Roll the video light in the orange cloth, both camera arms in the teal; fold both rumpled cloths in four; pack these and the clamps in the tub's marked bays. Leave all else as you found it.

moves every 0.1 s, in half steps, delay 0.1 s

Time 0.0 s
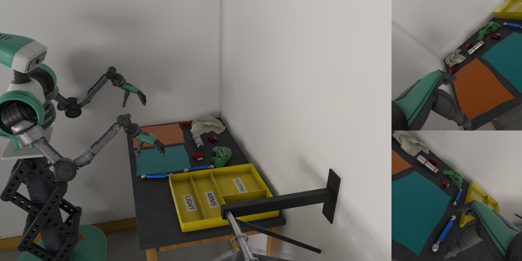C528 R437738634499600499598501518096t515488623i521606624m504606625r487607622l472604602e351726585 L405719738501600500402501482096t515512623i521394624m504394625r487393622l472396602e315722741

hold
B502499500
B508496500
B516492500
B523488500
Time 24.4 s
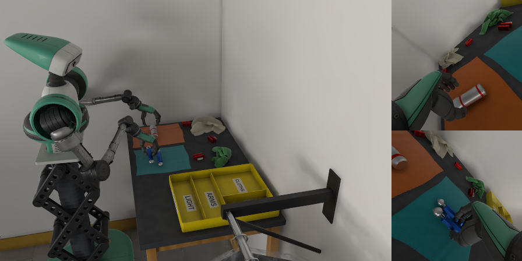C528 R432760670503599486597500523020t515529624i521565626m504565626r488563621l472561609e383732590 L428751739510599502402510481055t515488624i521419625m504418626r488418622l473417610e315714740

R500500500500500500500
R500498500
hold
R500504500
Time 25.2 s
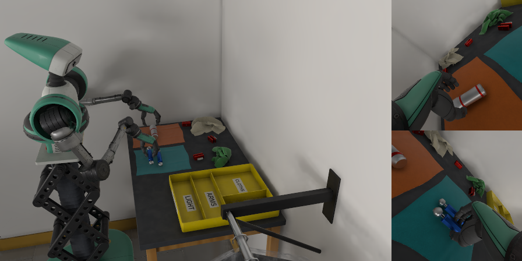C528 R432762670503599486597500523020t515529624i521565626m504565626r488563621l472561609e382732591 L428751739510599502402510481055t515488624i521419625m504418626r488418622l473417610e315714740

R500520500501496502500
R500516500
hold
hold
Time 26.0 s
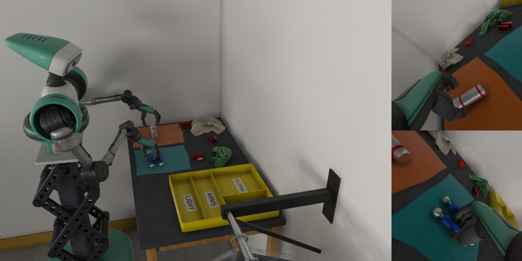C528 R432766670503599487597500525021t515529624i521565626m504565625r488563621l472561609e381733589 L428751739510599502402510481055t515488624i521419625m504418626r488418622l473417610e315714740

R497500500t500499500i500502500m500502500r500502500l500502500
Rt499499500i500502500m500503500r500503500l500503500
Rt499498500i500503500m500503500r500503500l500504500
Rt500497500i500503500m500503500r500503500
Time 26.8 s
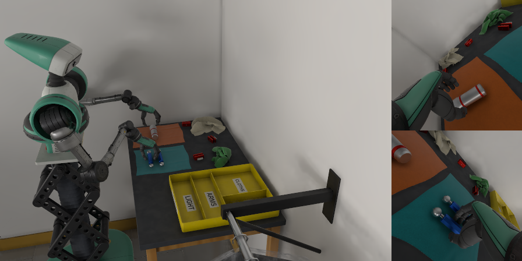C528 R432767670503599487597500525031t515524625i521570626m504569625r488567621l472566609e381733589 L428751739510599502402510481055t515488624i521419625m504418626r488418622l473417610e315714740

Le507538462
L500500497e510556440
Rm500501500 Le517558430
Le520554427
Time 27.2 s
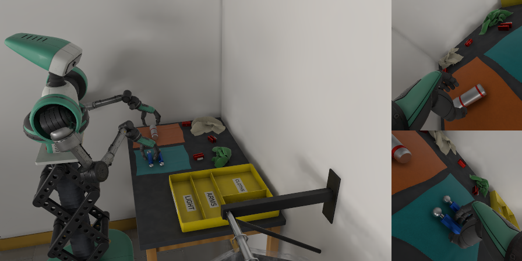C528 R432766670503599487597500525031t515524625i521570626m504569625r488568621l472566609e381733589 L428751738510599502402511481055t515488624i521419625m504418626r488418622l473417610e316720733

L499500498e526550425
Le531546424
L499500498e535540424
L499500498498500501500e540532423
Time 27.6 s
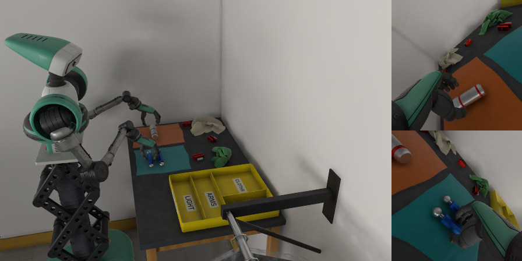C528 R432767670503599487597500525031t515524625i521570626m504570625r488568621l472566609e381733589 L428751738511599502402511481055t515488624i521419625m504418626r488418622l473417610e320731718

L500502497e536524435
Le522512463
Rr500501500l500501500
hold
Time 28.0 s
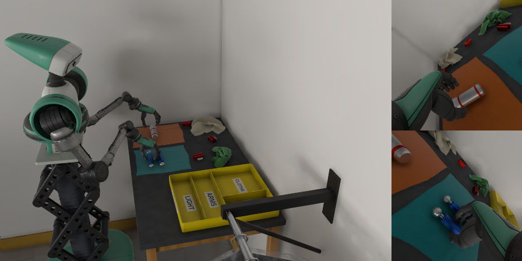C528 R432767670503599487597500525031t515524625i521570626m504570625r488568621l472566609e381733589 L428751738510599502402510481055t516488624i521419625m504418626r488418622l473417610e327736706

Rl500501500
hold
R500498500t500498500i500502500m500502500r500502500l500504500 L497498500t499497500i500502500m500503500r500502500l500501500
R500480500502498499500t500497500m500503500r500504500l500508500 L489500506501502502500t499494500i500505500m500505500r500505500l500504500
R500458500t500498500e512496496 L477500512501502504500m500505500r500505500
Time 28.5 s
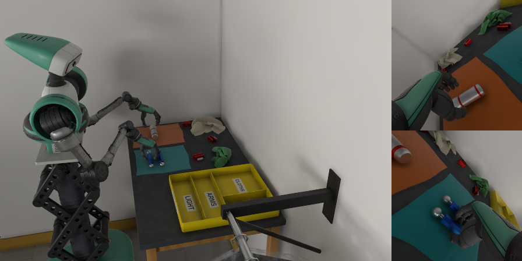C528 R432767670503599487597500525031t515524625i521570626m504570625r488569621l472567609e381733589 L428751738510599502402510481054t515488624i521419625m504419626r488418622l473417610e327736706

R497448500504496499500 L464502519499500506500t500495500i500505500m500505500r500505500l500503500
R494452502504494502500 L458502521498500504500t500496500i500504500m500505500r500505500l500504500
R488470511505490504500 L457504522498500504500t501500500i500501500m500501500l500504500
R482486523505484504500 L460504523499500506500t501495499i500502500m500502499l500504500
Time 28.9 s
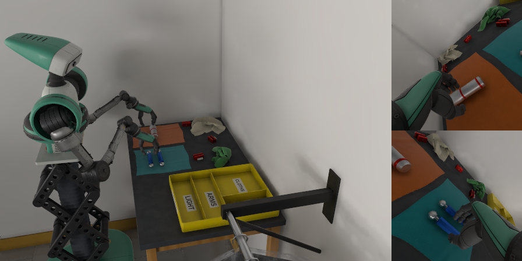C528 R431758670504599490596499528036t515522625i521572626m504573625r488573621l472575609e383732589 L421751742507600502402507481041t515481625i521425625m504426626r488425622l472422610e323735707

R474498539507482502500 L462504523t500499500i500501500m500501500l500500499
R466500555507482502500 L464506522501500504500t500495500i500502500m500502500l500501500
R459500568507480502500e504492532 L466506521498500504500t500488498i500506499m500504499
R455498574506480501500e522482533 L468508521498500504500t499500500i500501500m499500500
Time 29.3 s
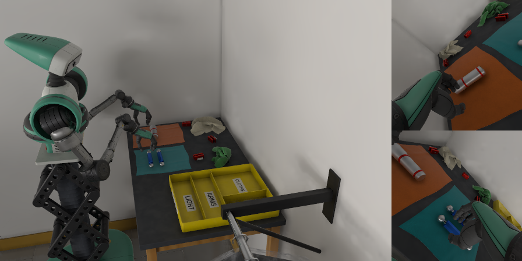C528 R426756678502600494592500539036t515522625i521572626m504573625r488573621l472575609e382732591 L413752746504600502402505482036t515479624i521427625m504428625r488427622l472424609e317734708

R455498576505480504500e538474534 L473510520498500504500t500504500m500499500
R458500577505482504500e543470538 L476512518501500504500
R461500572505482504500e543466538 L476514515501500504500
R465502566505482504500e539464536 L480514513500500503500
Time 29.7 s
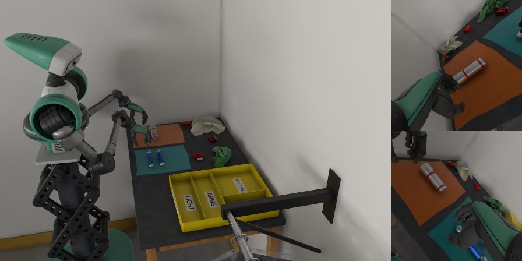C528 R418756694501600498586500551036t515522625i521572626m504573625r488573621l472575609e389727599 L407755750501600501402502482034t515478624i521428625m504428625r488427622l472425609e314733708

R468510561504484502500e536462535 L483520510
R472522559503486500500e530462537 L484528509
R478532551501488502500e526464538 L488532507
R482534546501490502500e519466536 L490532507
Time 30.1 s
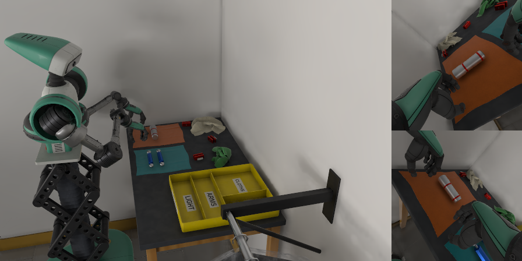C528 R411758707501600500580499560036t515522625i521572626m504573625r488573621l472575609e396720606 L404759753500600500402500482035t515479624i521428625m504428625r488427622l472425609e312732707

R486532535501492502500e507476530 L494530505
R489524528502494499500e497488522 L497524502
R494516515 L497514500
hold
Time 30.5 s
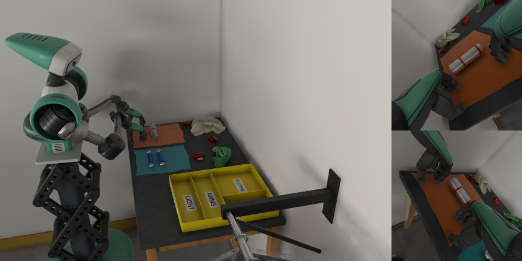C528 R408765715501600500576500565036t515522625i521572626m504573625r488573621l472575609e398715613 L402765754500600500402500482036t515479624i521428625m504428625r488427622l472425609e310732706

hold
hold
hold
R506504501500500503500 L507506500
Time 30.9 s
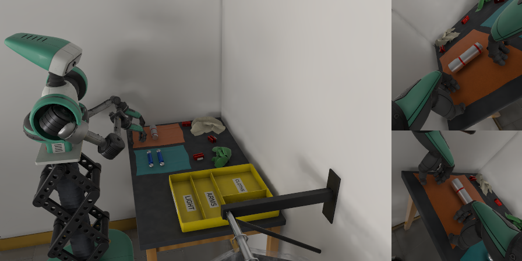C528 R408766715501600500576499565036t515522625i521572626m504573625r488573621l472575609e398715613 L402766754500600500402500482036t515479624i521428625m504428625r488427622l472425609e310732705

R511508502 L513510500498500501500
R510508503 L511508502
hold
R500500500
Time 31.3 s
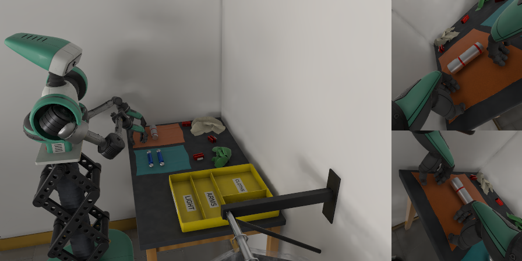C528 R410767716500600500576500565036t515522625i521572626m504573625r488573621l472575609e397715614 L404767754500600500402499481036t515479624i521428625m504428625r488427622l472425609e312732706

hold
hold
L500502500
R500504500 L500504500
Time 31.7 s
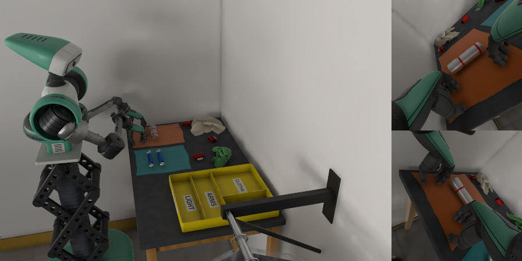C528 R409767716500600500576500565036t515522625i521572626m504573625r488573621l472575609e397715614 L404767754500600500402500482036t515479624i521428625m504428625r488427622l472425609e312732706

R500506500 L500506500
R500508500 L500506500
R500506500 L500508500
R500508500
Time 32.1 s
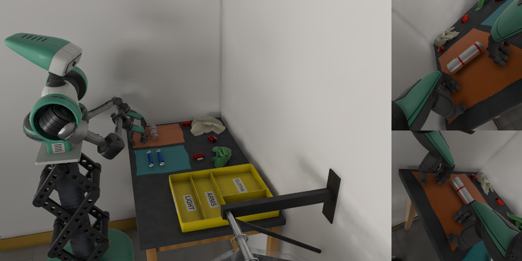C528 R410768716500600500576500565036t515521624i521572626m504573625r488573621l472575609e397715614 L404768754500600500402500482035t515479624i521428625m504428625r488427622l472425609e312732706

Li501499501
R500508500i500500499m501499500 Lt500500501m500499501
hold
Lm499499501
Rt501499500 L499508498i500498500
Rt501502500i500499500m500497500r500498500l500497500 Lt500496500i500503500m500502500r500503500l500502500
R501508502t500505500i500497500m500495500r500495500l500495500 L503508500t500494500i500505500m500505500r500505500l500504500
R504508502498500501500 Lt500494500r500505500l500504500
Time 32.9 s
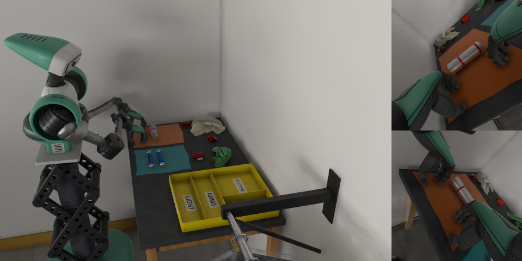C528 R409768716500600500576500565036t515522624i521572625m504572625r488573621l472575609e397715614 L404768754500600500402500481035t515478625i521428625m504428625r488427622l472425609e312733706

R505506504i500497500m500495500r500495500l501495500 L504506502t500494500i500506500m500505500r500505500l500505500
R505506504498500501500t500504500i500497501m500495500r500495500l501494500 L504506502t500494500i500506500m500505500r500505500l500505500
R505506504t500504500i500497500m500495500r500495500 L507508502t500494500i500506500m500505500r500505500l500505500
R507506502t501504500i500496500m500495500r500495500l500495500 Lt500494500i500506500m500505500r500505500l500506500
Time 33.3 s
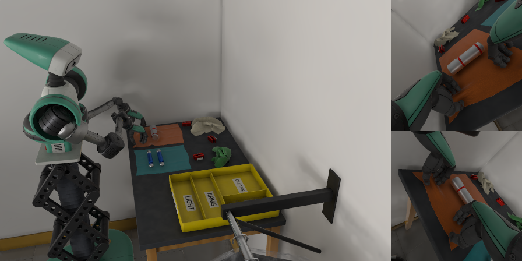C528 R410768716499600500576501565026t514526624i521568625m504566625r488566621l473567609e397714615 L405767754500600500402500482022t515471625i521435626m504435625r488435622l472432610e313733706

R507506502t500505500i500495500m500495500r500495500l500495500 L504506502t500494500i500506500m500505500r500505500l500506500
R505508504t500505500m500495500r500495500l500495500 L504506502t501494500i500507500m500505500r500505500l500506500
R505506504t500505500i500496500m500495500r500495500l500494500 L504508502t501494500i500507500m500505500r500505500l501506500
R507506502t500505500i500495500m500495500r500495500l500494500 L504508502t500494499i500507499m500505499r500506500l501506500
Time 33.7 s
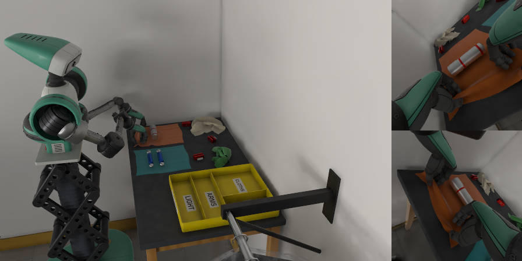C528 R411768717499600500576501566016t515530624i521563625m504561625r488560621l473561609e397714615 L406767754500600500402500482008t515465625i521441626m504441625r488441622l472439610e314733707

R507508502t501505500i500495500m500495500r500495500l500494500 Lt500493500i500508499m500506500r500506500l500506500
R507508502t500505500i500495500m500495500r500495500l500494500 L504506502t500493500i500507499m500505500r500506500l500506500
R507506502t500505500i500495500m500495500r500495500l500494500 L504508502t500494499i500502499m500505500r500506500l500506500
Rt500506500i500495500m500495500r500495500 L504508502t500498498m500506499r500505500
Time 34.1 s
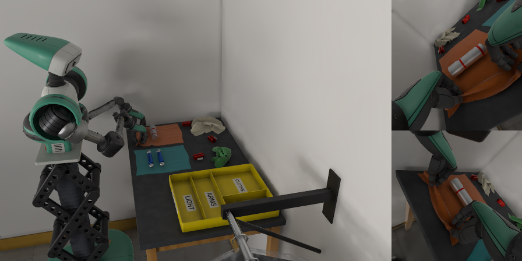C528 R412768718499600500576501565006t515535625i521557625m504555625r488553622l472553610e397713616 L407767754500600500402500481000t515461626i521447627m504447626r488448622l472447610e314733708

R504506502t500506500i500494500m500495500r500495500 L504508502t501486496i499507497m500502498
Rt500507500i500494500m500494500 Lt502475492i499513496m501504497
R503508500i500493498 Lt503465486i498518493m501506496
Rt501515495i499492497m500495497 Lt504464484i498520492m501509496
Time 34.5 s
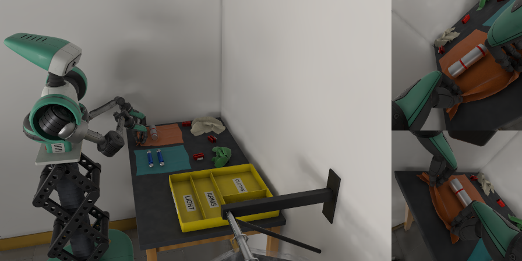C528 R412768718499600500576501565000t515538626i521552626m504551627r487547622l472549610e397713617 L408767755500600500402500481000t515460626i522447626m504448626r487453622l472451610e315733708

Rt503526489i498487495m500493495
Rt504532484i498485493m501491494
Rt504530486i498484493 L498506501
Rm501490495
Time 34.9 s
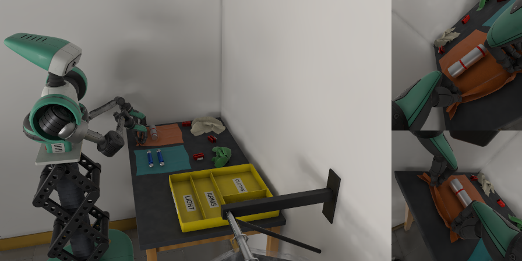C528 R412768719499600500576501566000t514543624i521550626m504550626r487547622l472549610e397713617 L408767755500600500402500482000t513458626i519447626m504448626r488453622l472451610e315733708

hold
hold
R503502498 L500500503
R506494498e512490499 L501494504
R512486499499502498500e520482500 L504486505m501509495
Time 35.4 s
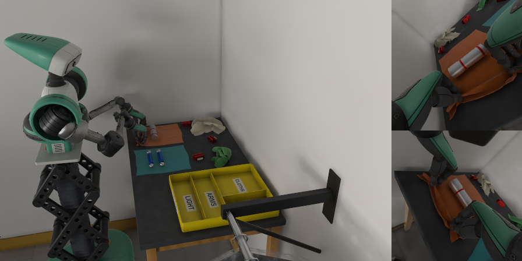C528 R412768718499600500576501565000t515544624i523549625m506551626r487547622l472549610e397713616 L408767755500600500402500482000t512458626i519447626m504448626r488453622l472451610e315733708

R513480500e520480500 L506478505
R513476500500502500500e514486499 L510476503501500502500
R514474499502502503500e512488499 L510474503500500503500
R516476501504504505500e513488498 L514476502499500506500
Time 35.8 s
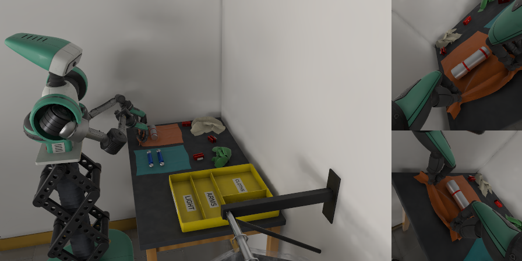C528 R414765718499600499576501565000t514545624i523549625m506551626r487547622l472549610e400710617 L408765756500600500402500481000t512458626i518447626m504447626r488453622l472451610e316733710

R518478501503504508500e514484499 L518476504499500506500
R520480503503506508500e516484501 L521480504499500506500
R522480503503506508500e516482501 L521480504499500506500
R522484503504506509500e514484499 L522484503499500508500
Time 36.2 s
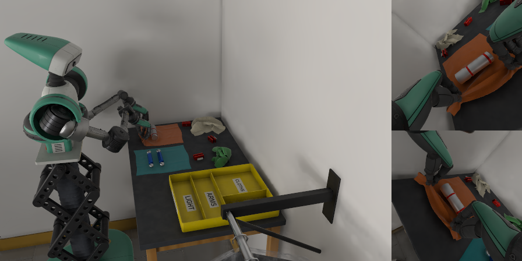C528 R418760719495600502578503562000t514545624i523549625m506551626r487547622l472549610e403707616 L412759756496600500402496482000t512458626i518447626m504447626r488453622l472451610e321732714

R524486502506508511500e515484496 L524484505499500508500
R525490504507510512500e513484498 L525488504497500510500
R527492502507510512500e513486498 L525490504497500510500
R528490504507510512500e510486497 L528490507498500511500
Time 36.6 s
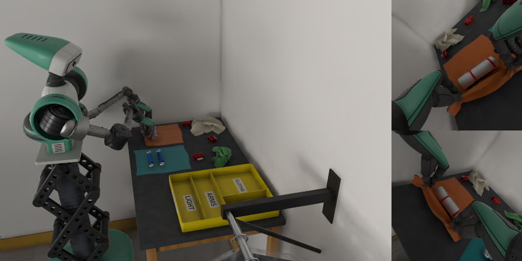C528 R422757720488599506581506558000t514545624i523549625m506551626r487547622l472549610e406704616 L416756757490599498402489482000t512458626i518446626m504447626r488453622l472451610e327731719

R528492504508510511500e510488497 L528492507498500511500
R528494504508510511500e509488498 L528494504497500510500
R527498502508510511500e509488498 L528496504499500508500
R527500502507510512500e507490500 L528500504499500508500
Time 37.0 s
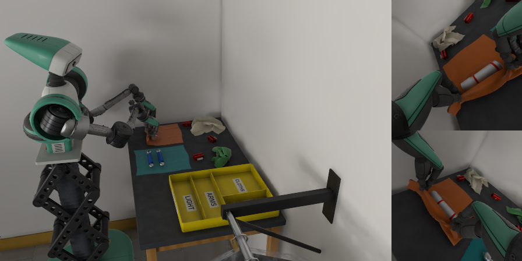C528 R427755721482598512584509553000t514545624i523549625m506551626r487547622l472549610e408701616 L421755758483598497403483482000t512458626i518446626m505447626r488453622l472451610e335729724

R527504502507510510500e506490501 L526502505499500508500
R528504504507510510500e506492501 L526504505497500510500
R527504502507510510500e504490502 L528502507499500508500
R525506504507508510500e504492502 L525504504499500508500
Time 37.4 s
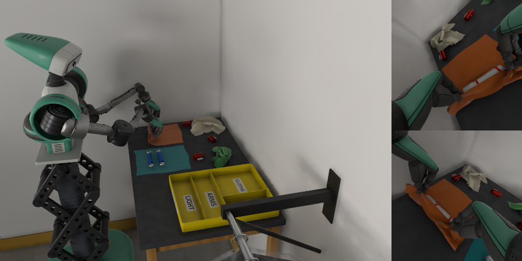C528 R433756722475595519587514547000t514545624i523549625m506551626r487547622l472549610e409699616 L427755759476597496405475482000t512458626i518446626m505447626r488453622l472451610e343727727

R522504503506508508500e502492503 L524504505499500508500
R518506501505506506500e502494503 L518506504
R514506502504504505500e502492503 L512504503500500503500
R508504501502502503500e501494502 L507502500
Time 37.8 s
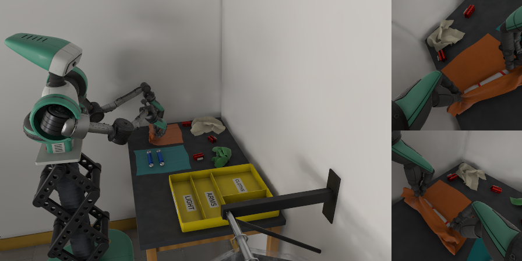C528 R437757722470592524588517543000t514547624i523549625m505550626r487547622l472549610e410698617 L431756760470595495406470482000t512458626i518446626m505447626r488453622l472451610e349725729

hold
Rt501496501i498502500m499500500r500504500l500504500
hold
hold
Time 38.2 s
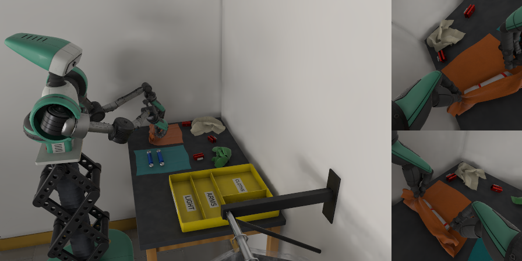C528 R438757722469591526589518543000t514547624i523550626m505550626r487548622l472550609e410697617 L432757760470595495406469483000t512458626i518446626m505447626r488453622l472451610e350725729

Rt502507497i498494498m500498498
Rt501504498i499496499m499499499
Rt501501499i500497499m499500499
hold
Ri500498499
Rt501502499i500498499
L501500502t506469487i501518493m500507496r500498500l500498500
L504500502t504488495i502502499m500498498r499489501l498491501
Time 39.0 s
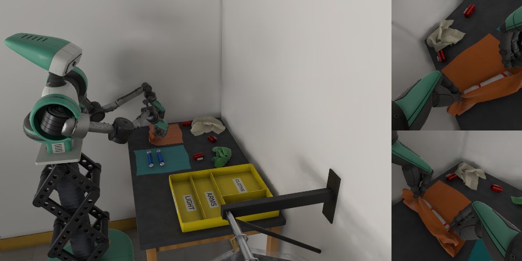C528 R438757722469591526589518542000t514544623i522552626m503551625r487551622l472553610e410697617 L432757760470595495406469483000t512458625i518446626m505447626r488453622l472451610e350725729

L507502502t503510499i503490499m500487499r500485500l498479501
L508502501t502518499i502485499m500487499r500484500l500483500
L507502500t502521499i501484498m500486500r501491499
L507500500t500512500i500491500m500494501r500492499l502495499
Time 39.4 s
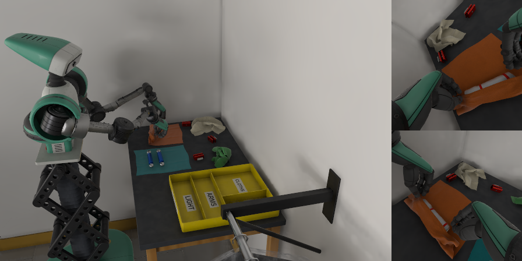C528 R438757722469591526589518542000t514544623i522552626m503550625r487551622l472553610e410697617 L433757760470595495406469482005t515461624i521442626m504439625r487441622l470436611e351724729

L506498501t500504500i500498500m500498500
L507496502r500496500
L506494501t500499500
Rm501499500 L506492501
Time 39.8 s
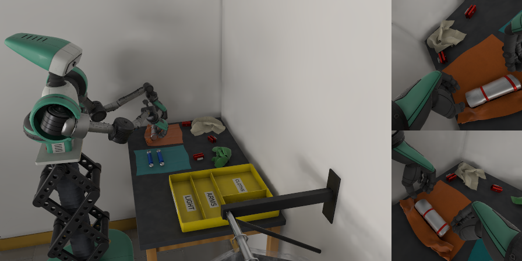C528 R438757722469591526589518542000t514544623i522552626m503550625r487551622l472553610e410697617 L435757761470595495406469483031t515477624i521430625m504431625r487431621l473429610e353724729

hold
Ri500499500 L503496500
Rt500501499
hold
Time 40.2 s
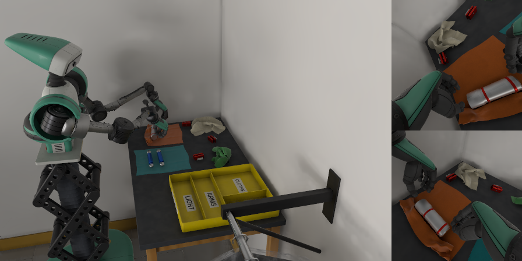C528 R439757722469591526589518542000t514544623i522552626m504550625r487551622l472553610e410697617 L436756761470595495406469483030t515476624i521430625m504431625r488430621l473429610e353723729

hold
R498476491498496494500 L500478500501498494500
R497454480496490491500t500494501i500505501m499506501r500507501l499506501 L499456498502498486500
R496450465492482486500t500481501i502517501m499518501r500515501l499513501 L497448492505500476500
R497464450491478484500t500473501i501522501m500523502r500519500l500522500 L494456485506500471500
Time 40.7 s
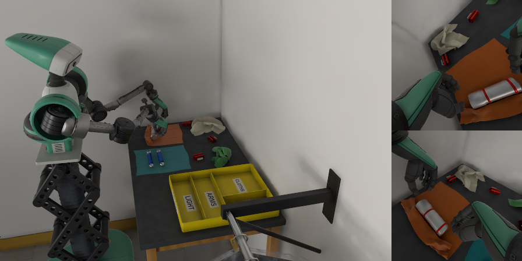C528 R438753721471593524588516545000t514543623i522553626m504551625r487552622l472555610e413696614 L436752761474596495405473481030t515476624i521430625m504431625r488430621l473429610e352724730

R498474437492474483500t500478500i500521499m501514499r500519499l501518499 L489466476506500468500
R499482428494472485500i498512499m501511499l501511499e534488425 L485472466508500467500
R500488420492472486500t500496500i498505499m500506499r500507500l501506499e531486422 L482480456508500467500
R499490416492472486500e526486418 L478486451506500468500
